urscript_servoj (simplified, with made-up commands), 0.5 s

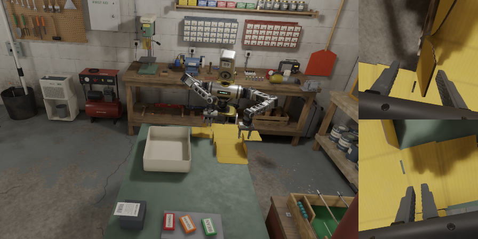R joints 124 21 -122 97 -67 64 -127, 476 -71 935, 18 4 -98, 20 -98 0, 12. L joints 104 37 -104 81 -78 86 -125, 520 206 903, 0 0 -100, 21 -98 0, 62. Torso joints 319. Base. Camera 2134 28 1926, -85 -18 -50, -23 97 5
right: servoj([2.1641, 0.3681, -2.1240, 1.6849, -1.1781, 1.1257, -2.2207])
right: rq_move(228)
left: servoj([1.8108, 0.6417, -1.8179, 1.4127, -1.3661, 1.5032, -2.1897])
left: rq_move(110)
set_torso([0.319])
set_base([0.000, 0.000, 0.0000])

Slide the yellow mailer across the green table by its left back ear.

right: servoj([2.1621, 0.3653, -2.1247, 1.6816, -1.1781, 1.1274, -2.2210])
left: servoj([1.7852, 0.6011, -1.8150, 1.3095, -1.3718, 1.4991, -2.2504])
set_base([0.000, 0.000, 0.0001])
